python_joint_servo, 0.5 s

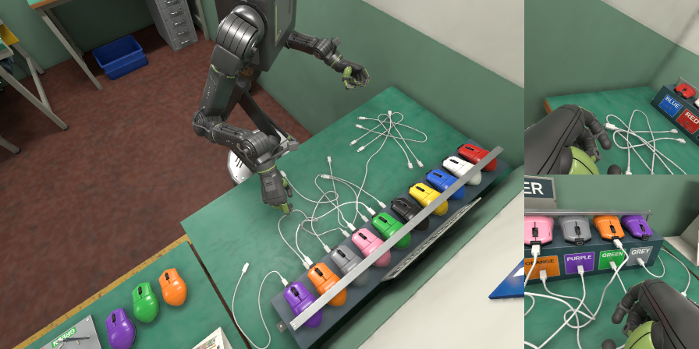R joints -24 19 42 128 21 -74 58, 321 -488 92, 43 18 -89, 37 -93 -1, 10, tips 18 29 106, 17 65 108, 6 43 74, -10 40 66, -21 39 60. L joints -18 16 -24 128 -15 -40 95, 404 76 94, 50 -73 -47, -82 -57 1, 10, tips 17 -29 106, 17 -65 108, 6 -43 74, -10 -40 66, -21 -39 59. Torso joints 458. Base. Camera 399 -801 855, -23 42 -87, 92 39 -5
right.servo_j([-0.418, 0.334, 0.726, 2.238, 0.367, -1.292, 1.005])
right.gripper.move(0.010)
right.move_thumb(0.018, 0.029, 0.106)
right.move_index(0.017, 0.065, 0.108)
right.move_middle(0.006, 0.043, 0.074)
right.move_ring(-0.010, 0.040, 0.066)
right.move_little(-0.021, 0.039, 0.060)
left.servo_j([-0.316, 0.283, -0.416, 2.238, -0.257, -0.696, 1.656])
left.gripper.move(0.010)
left.move_thumb(0.017, -0.029, 0.106)
left.move_index(0.017, -0.065, 0.108)
left.move_middle(0.006, -0.043, 0.074)
left.move_ring(-0.010, -0.040, 0.066)
left.move_little(-0.021, -0.039, 0.059)
torso.move(0.458)
base.move(0.000, 0.000, 0.000)

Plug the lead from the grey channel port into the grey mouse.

right.servo_j([-0.412, 0.337, 0.720, 2.237, 0.361, -1.297, 1.009])
right.move_index(0.017, 0.065, 0.107)
right.move_middle(0.006, 0.044, 0.074)
right.move_ring(-0.010, 0.040, 0.065)
left.servo_j([-0.313, 0.286, -0.414, 2.234, -0.252, -0.696, 1.658])
left.move_middle(0.006, -0.044, 0.074)
base.move(-0.058, -0.092, 0.188)
